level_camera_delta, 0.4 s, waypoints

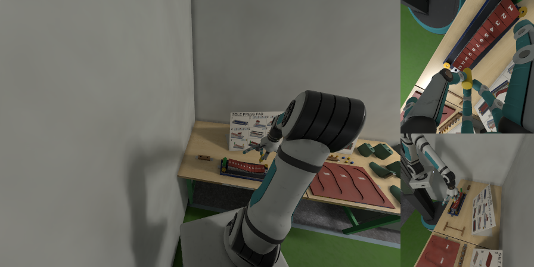R 381 652 489, -1 100 0, 43 0 90, 15, tips 0 -15 146, 109 -36 131, 9 13 146, -9 13 147, -112 -36 130. Base. Camera 1634, 0 69 72, 100 0 0

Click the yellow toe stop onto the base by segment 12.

R563547481500500499485t500527481i502499498m486480484r515479483l500500500 B500500500
